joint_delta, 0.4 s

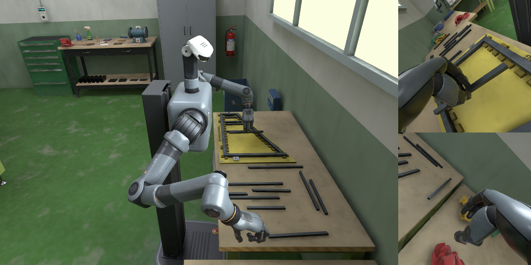R joints -37 35 54 133 79 -82 -21, 300 -518 177, 5 1 -100, 98 18 5, 41, tips 17 18 124, 26 76 125, 6 76 125, -13 41 66. L joints -43 80 24 125 118 -65 -81, 321 355 75, 3 -7 -100, -9 99 -7, 6, tips 16 -36 123, 24 -58 124, 6 -58 124, -14 -42 57. Torso joints 706. Base. Camera 231 -1091 909, -12 85 -51, 99 12 -4

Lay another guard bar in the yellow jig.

R500500499500499501499501t500500499i500501500r500500500 L450460535449499454422494t506464481i499518492m500515491r500501500 B500500500
